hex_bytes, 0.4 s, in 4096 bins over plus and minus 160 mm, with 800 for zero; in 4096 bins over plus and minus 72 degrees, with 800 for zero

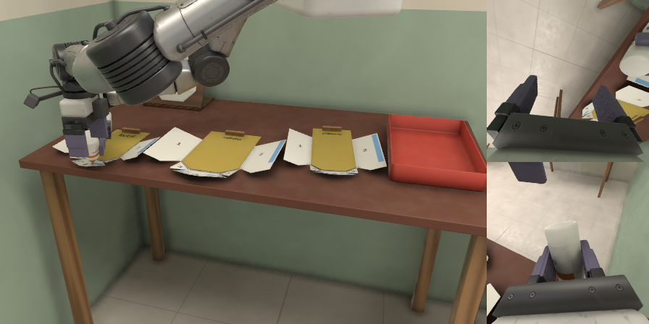R -383 437 1001, 15 46 -87, -97 -12 -22, 41. L -333 364 870, 0 100 0, 10 0 99, 94. Base. Camera 516, 0 43 90, 100 0 0

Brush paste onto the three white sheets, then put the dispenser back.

8956FF83080D7FE8119EC8007FC803800800800000800800800
